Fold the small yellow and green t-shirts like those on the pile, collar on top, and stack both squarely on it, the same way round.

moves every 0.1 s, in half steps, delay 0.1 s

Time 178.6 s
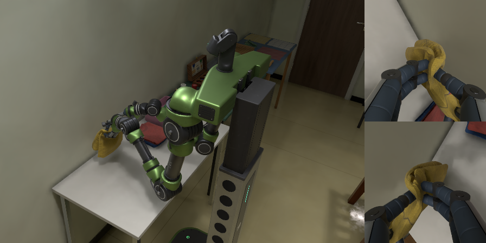C533 R435765644449581530586548516003t500481644i512501645m488501645e551774619 L419765616449580530469450581002t500518645i512498646m488499645e503775532

R494484504 L494484504
hold
hold
L503498499
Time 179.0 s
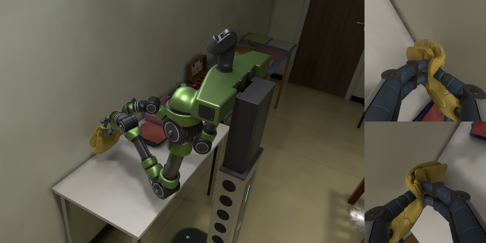C533 R433762645448580531585549517003t500481644i512501645m488501645e549774619 L417762617447579531470449581002t500518645i512498646m488499645e501775534

hold
hold
hold
hold
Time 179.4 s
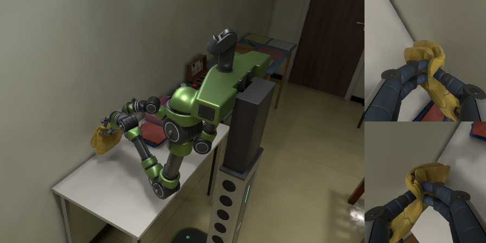C533 R433762645448580531585549517003t500481644i512501645m488501645e549774619 L417762617447579531471449581002t500518645i512498646m488499645e501775534

hold
hold
hold
hold
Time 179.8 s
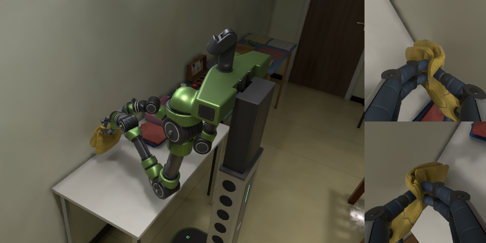C533 R433762645448580531585549517003t500481644i512501645m488501645e549774619 L417762617447579531471449581002t500518645i512498646m488499645e501775534

hold
hold
hold
hold
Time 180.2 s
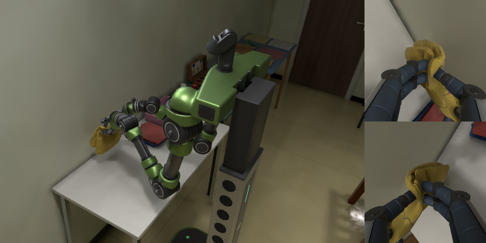C533 R433762645448580531585549517003t500481644i512501645m488501645e549774619 L417762617447579531471449581002t500518645i512498646m488499645e501775534

hold
B500498500
B500491500
B500480500
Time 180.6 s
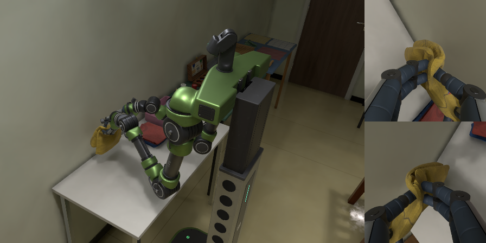C533 R433762645448580531585549517003t500481644i512501645m488501645e549774619 L417762617447579531471449581002t500518645i512498646m488499645e501775534

B500469500
R508498511499500502500 B500459499
B500451499
B500445500
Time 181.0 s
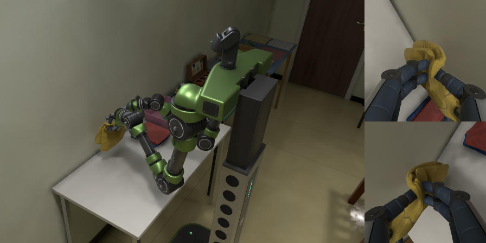C533 R440762656448580531585549517003t500481644i512501645m488501645e556774630 L423762628447579531471449581002t500518645i512498646m488499645e508775545

B500440500
B500436499
B500435499
B500436499
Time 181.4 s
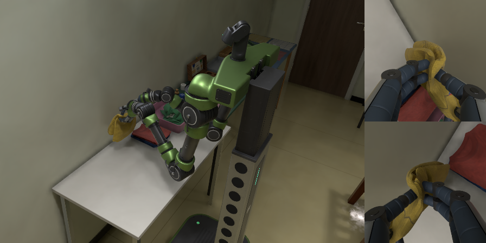C533 R453762679448579531585550517003t500481644i512501645m488501645e569774653 L437762651447579531471449581002t500518645i512498646m488499645e521775568

B500438499
B500442500
B500448500
B499455499
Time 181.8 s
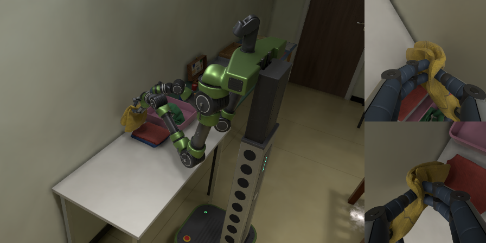C533 R468762704448579531585550516003t500481644i512501645m488501645e583774677 L452762676447579531471449581002t500518645i512498646m488499645e535775591

B499464499
R499498493 B500474500
B501485500
hold
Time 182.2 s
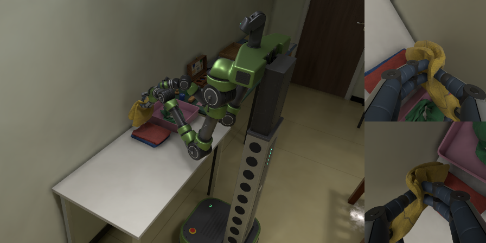C533 R477762718448579531585550516003t500481644i512501645m488501645e592774691 L461762690447579531471449581002t500518645i512498646m488499645e544775606

hold
hold
hold
hold
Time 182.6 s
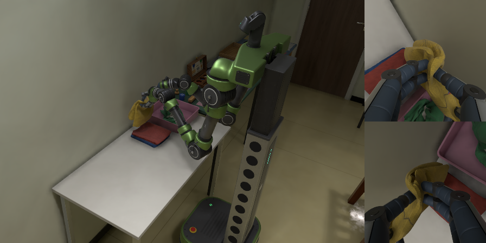C533 R476762718448579531585550516003t500481644i512501645m488501645e592774692 L460762690447579531471449581002t500518645i512498646m488499645e544775607

hold
hold
hold
hold
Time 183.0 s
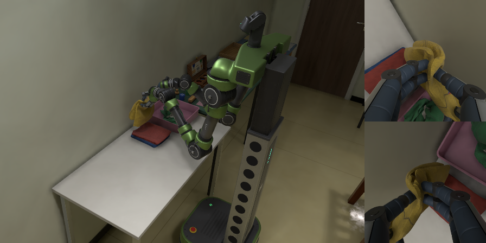C533 R477762719448579531585550516003t500481644i512501645m488501645e592774692 L461762691447579531471449581002t500518645i512498646m488499645e544775607

hold
hold
hold
hold
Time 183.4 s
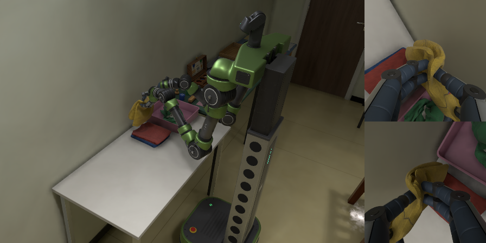C533 R477762719448579531585550516003t500481644i512501645m488501645e592774692 L461762691447579531471449581002t500518645i512498646m488499645e544775607

R497500501 L497500501
R492504503 L491504505
R483508508 L484508510
R480514510502498501500 L479514512499500502500
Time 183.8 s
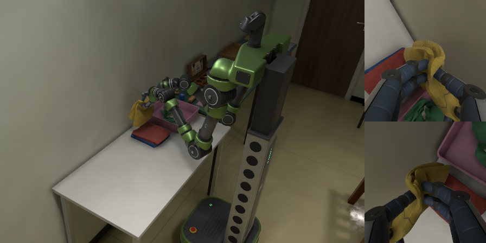C533 R476762719448579531585550516003t500481644i512501645m488501645e592774692 L460762691447579531471449581002t500518645i512498646m488499645e544774607

R482522511 L482524511499502502500
R488532507 L488534507
R497540501502498501500 L498542499499502502500
R507544494 L507544494
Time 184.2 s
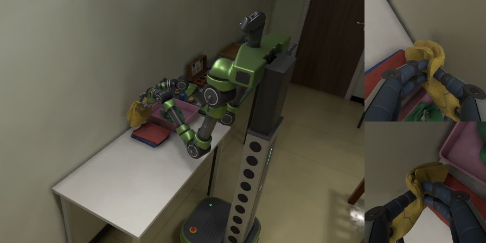C533 R473766721447579531585550517003t500481644i512501645m488501645e591774693 L457766693447579531472449581002t500518645i512498646m488499645e543774608

R515546492502498501500 L515546492499502502500
R518546489 L518546489
R520546490502498501500 L518546489499502502500
R521546488 L521546488
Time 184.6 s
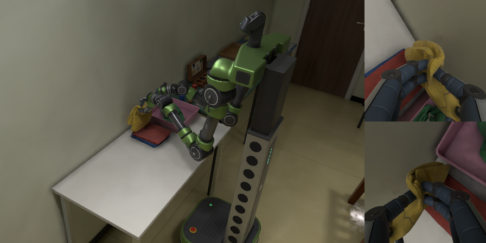C533 R474774720447579531585550519003t500481644i512501645m488501645e596775691 L458774692447579531473450582002t500518645i512498646m488499645e547775604

R521544488 L521544488499502502500
R524544487501498498500 L524542487
R526542486 L525542485499502502500
R527540484 L527540484
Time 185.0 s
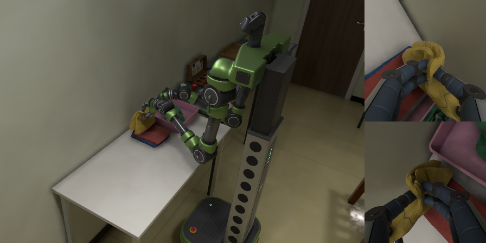C533 R477782718447579531585549520003t500481644i512501645m488501645e602776690 L461782690447579531474450583002t500518645i512498646m488499645e551776599

R528540482502498501500 L528540482500502500500
R528538482502498501500 L530538483500502500500
R530540483503498499500 L530538483
R530538483 L530540483497502501500
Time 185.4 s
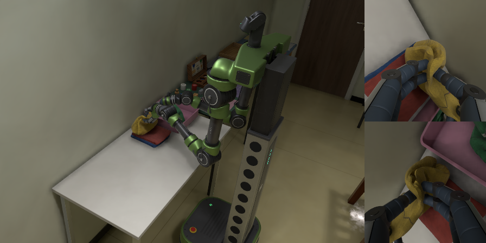C533 R482789715447579531585549521003t500481644i512501645m488501645e609776689 L466788688447579531475450583002t500518645i512499646m488499645e556776594

R530538483501498498500 L528538482
R530538483 L530538483
R530538483500498500500 L530538483500502500500
R530538483 L531538481
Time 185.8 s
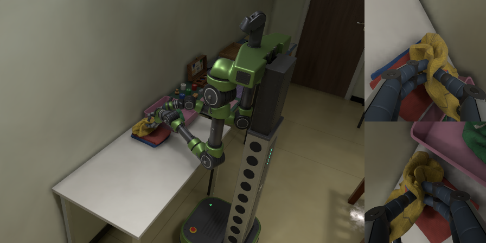C533 R487795713447579531585548522003t500481644i512501645m488501645e615776688 L470795685447579531476451584002t500518645i512499646m488499645e560776589

R531538481 L531538481499502502500
R531538481502498501500 L531538481
R533536482 L531538481
R533536482 L531536481
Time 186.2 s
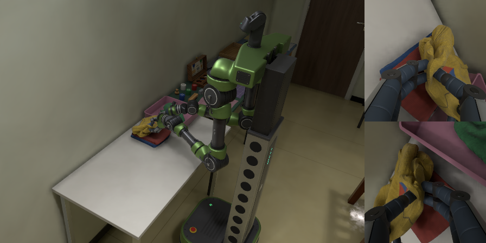C533 R491802710447579531585548523003t500481644i512501645m488501645e621776688 L475802682447579531477451584002t500518645i512499646m488499645e565776584

R531536481 L531536481500502500500
R531536481501500498500 L531534481
R530532483 L530532483
R527528484 L527528484
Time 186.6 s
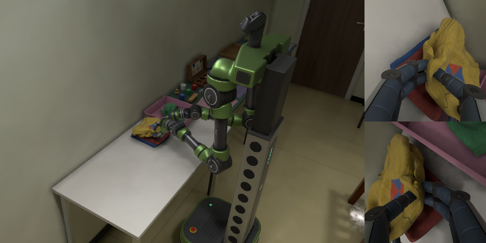C533 R496808707447579531585548523003t500481644i512501645m488501645e627775687 L480808679447579532477451584002t500518645i512499646m488499645e568775579

R523522489 L522522486
R518516491500498500500 L518516491
L511508494
R506504496
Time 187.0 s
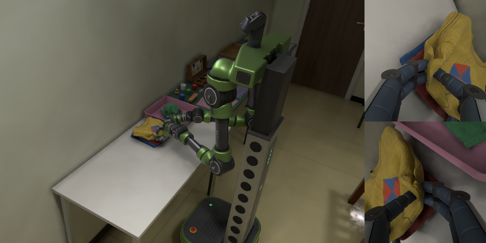C533 R500812705447579531585547524003t500481644i512501645m488501645e631775688 L484812677447579532478451584002t500518645i512499646m488499645e570774576

hold
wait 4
Rt500520492i500486493m500487493 L500500500t500478490i500517491m500514493
Rt500512496i500497497m500498497 Lt500486495i500505496m500502497
R501500498t500499500i500515501m500515501 Lt500500499i500486500m500485501
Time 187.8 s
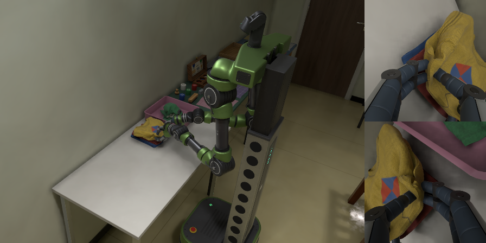C533 R501813704447579531585547524003t500481644i512501645m488501645e632774688 L485813677447579532478451584002t500518645i512498646m488499645e570774575

Rt500492501i500518500m500519501 Lt500508501i500481500m500482501
Rt500490502i500522501m500523502 Lt500511501i500479500m500477501
Rt500492502m500515501 Lt500510501i500484500m500485500
Rt500497501i500508501m500513502 Lt500504500i500492500m500489500
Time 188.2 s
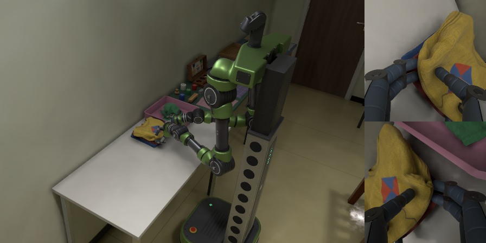C533 R501813704447579531585548524028t500474645i512522646m488518645e632774688 L485813677447579532478451584028t500526645i512479646m488481646e570774576

R502502501m500511501 Lm500492501
Rm500511501 L501502498t500499500m500493501
R502504501 L500502500497500501500m500496501
Rm500507502 L500502500m500501500
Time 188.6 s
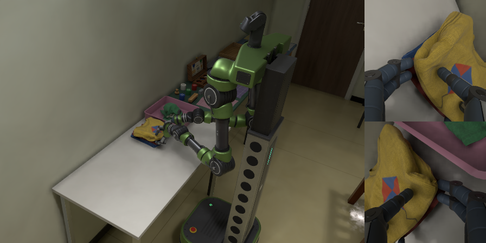C533 R501813704447579531585547524037t500473646i512526647m488527646e632775688 L485813676447579532478451584038t500528645i512474646m488471646e570774576

R500504500m500500501 L500502500m500503500
Rm500496500 L500504500m500504500
R500504500m500494500 L500504500
Lm500503500
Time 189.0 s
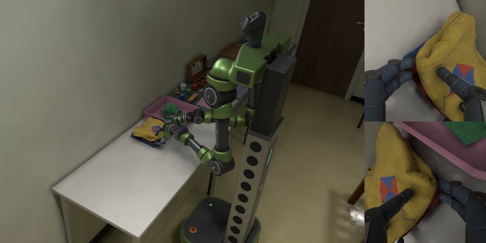C533 R501814704447579531585547524038t500473646i512526647m488530647e631775688 L484814676447579531478452585036t500527645i512474646m488473646e570774576

Rm500496499 L500502500
R500502500i500501500m500496499 Lm500501500
Rm500496499
Ri500502500 Lm500500501
hold
R501500498502500501500i500503501 L501500498m500499500
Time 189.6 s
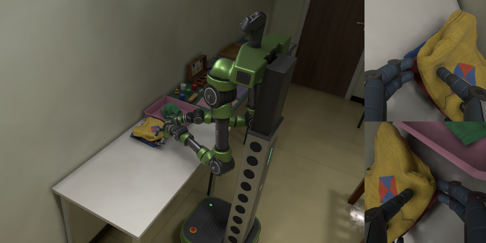C533 R501814704447579531585547524035t500473646i512524646m488527647e631775688 L484814677447579531478452585035t500527645i512474646m488475647e570774576

Lm500499500
Ri500504501m500497500
hold
hold
Rm500497499
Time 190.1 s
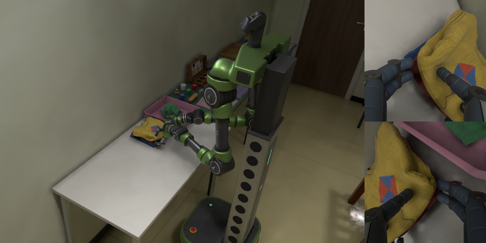C533 R501814704447579532585547525035t500473646i512525646m488526647e631775688 L484814676447579531478452585036t500527645i512474646m488474647e570774576

Ri500504501 L503498499
R506498496499498497500m500498499 L507496494499502497500
R514496493496498494500 L513492491496502494500
R523488489494496489500m500501500 L521486483493504490500
R528478487494496484500i500499500m500502501 L527480480491504487500
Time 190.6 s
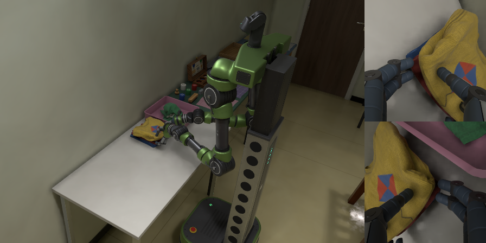C533 R502814704448580530585546525036t500473646i512528647m488524646e632774688 L485814675449580530478453586036t500527645i512474646m488474647e571774575

R531466486491494481500 L528470478488504483500
R533458487489494475500i500498499 L524462476484506482500
R529450489489492473500m500501500 L520458476481508478500
R525446494489492473500 L513458477480510477500
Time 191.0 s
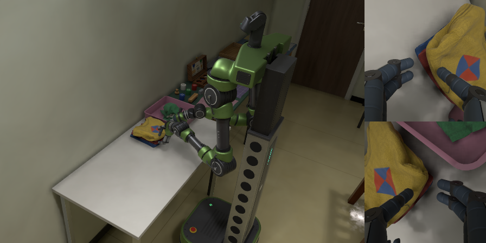C533 R507809701458587525590536526036t500473646i512527647m488525647e633774687 L490809672457587526476462589036t500527645i512474646m488474647e572773574

R519448502489490471500 L504462478479510475500
R515450511489486471500 L494468475479514475500
R513456524489484471500 L482472472480516477500
R514460535489482473500 L476476467481520480500
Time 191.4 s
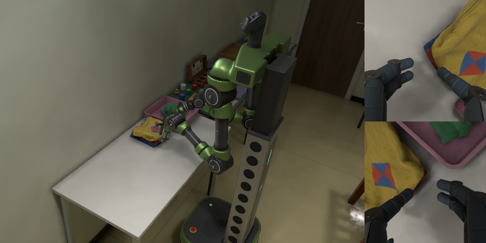C533 R511800702471594517593523530036t500473646i512526646m488526647e627775687 L490803667472594517478476595036t500527645i512474646m488474647e569774580

R517466543491480476500 L470480464482522481500
R518468550492480479500 L467484462483522483500
R518474552493480481500 L464486463485522484500
R515478553495482482500 L463490465486520487500
